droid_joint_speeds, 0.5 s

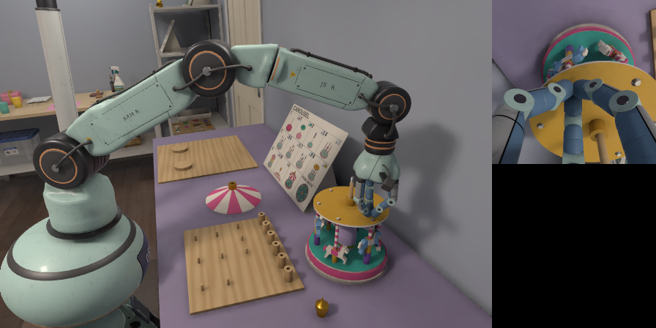R joints 19 51 54 2 71 -147, 618 -218 198, -1 0 -100, -60 80 0, 0, tips 0 -9 147, 6 3 147, -6 3 147. Torso joints 304. Base. Camera 198 -738 616, 22 88 -42, 96 -27 -5

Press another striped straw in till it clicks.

[0.00, 0.06, -0.10, 0.00, 0.05, 0.00, 1.00, 0.000, 0.000, 0.000, 0.003, 0.000, 0.000, 0.000, 0.000, 0.000, 0.000, 0.000, 0.000, 0.000]
